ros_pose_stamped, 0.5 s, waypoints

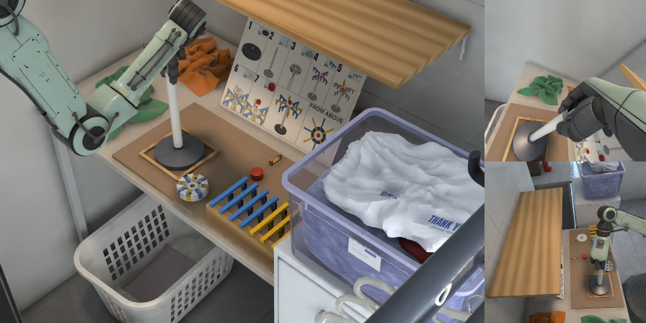R 475 267 287, -1 0 -100, 3 100 0, 16, tips 19 38 149, 31 73 150, 8 73 150, -14 49 74. Camera 22 -1264 1437, 28 68 -68, 91 -41 -3
pose: {position: {x: 0.4749, y: 0.2672, z: 0.2871}, orientation: {x: -0.015, y: -1.000, z: 0.000, w: 0.006}}
gripper: {position: 0.0155}
thumb: {thumb_x: 0.0191, thumb_y: 0.0384, thumb_z: 0.1487}
index: {index_x: 0.0308, index_y: 0.0731, index_z: 0.1500}
middle: {middle_x: 0.0083, middle_y: 0.0729, middle_z: 0.1496}
ring: {ring_x: -0.0136, ring_y: 0.0488, ring_z: 0.0739}

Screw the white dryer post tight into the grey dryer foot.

pose: {position: {x: 0.4748, y: 0.2681, z: 0.2860}, orientation: {x: -0.400, y: -0.917, z: 0.000, w: 0.001}}
gripper: {position: 0.0010}
thumb: {thumb_x: 0.0215, thumb_y: 0.0575, thumb_z: 0.1427}
index: {index_x: 0.0290, index_y: 0.0634, index_z: 0.1470}
middle: {middle_x: 0.0080, middle_y: 0.0643, middle_z: 0.1465}
ring: {ring_x: -0.0136, ring_y: 0.0506, ring_z: 0.0689}
